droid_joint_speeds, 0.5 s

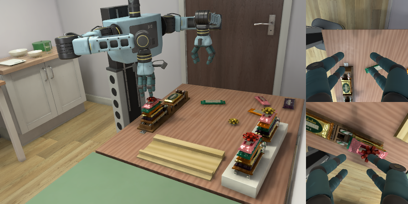R joints 101 69 -96 118 -85 91 -79, 418 -271 140, 0 0 -100, 61 -79 0, 43, tips 19 -30 131, 19 30 130, -19 29 131, -19 -29 131. L joints 85 46 -74 118 -87 102 86, 402 141 170, 0 -1 -100, 97 24 0, 53, tips 18 34 131, 19 -35 131, -19 -35 131, -19 34 131. Torso joints 643. Base. Camera 1193 -928 544, -69 60 -41, 68 72 -8

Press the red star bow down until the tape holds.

[0.07, -0.01, 0.07, -0.01, 0.09, 0.11, 0.01, 0.61, 0.000, 0.000, 0.000, 0.000, 0.000, 0.000, 0.000, 0.000, 0.000, 0.000, 0.000, 0.000, 0.00, 0.00, 0.00, 0.01, 0.00, 0.00, 0.00, 0.52, 0.000, 0.000, 0.000, 0.000, 0.000, 0.000, 0.000, 0.000, 0.000, 0.000, 0.000, 0.000, 0.000, 0.000, 0.000, 0.000]
